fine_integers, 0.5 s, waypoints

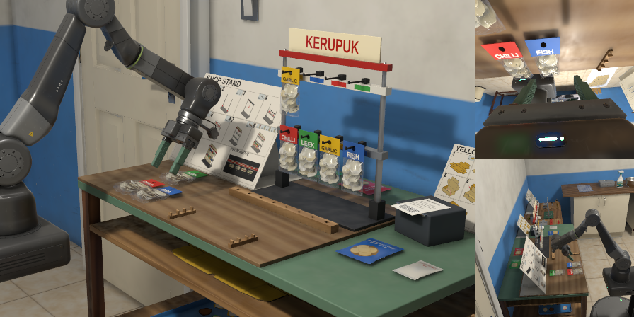R 440 -147 98, -57 0 -82, 0 -100 1, 76. Base. Camera -591 -1712 617, 61 75 -26, 78 -63 1
44014,-14743,9818,29940,-36,-9358,7633,0,0,0

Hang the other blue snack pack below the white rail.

42366,-13176,6930,29329,-4,-11197,7633,1,-11,0
